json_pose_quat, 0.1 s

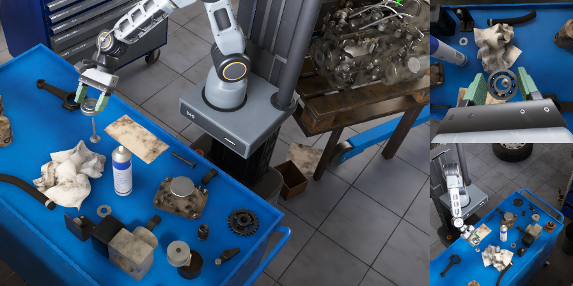R 475 -205 171, 69 16 -71, 24 -97 2, 59. Camera 1146 648 1308, -55 -33 -77, -62 78 11
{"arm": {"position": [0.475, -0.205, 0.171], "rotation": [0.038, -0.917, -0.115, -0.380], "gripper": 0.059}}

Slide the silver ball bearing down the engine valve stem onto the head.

{"arm": {"position": [0.475, -0.203, 0.149], "gripper": 0.049}}
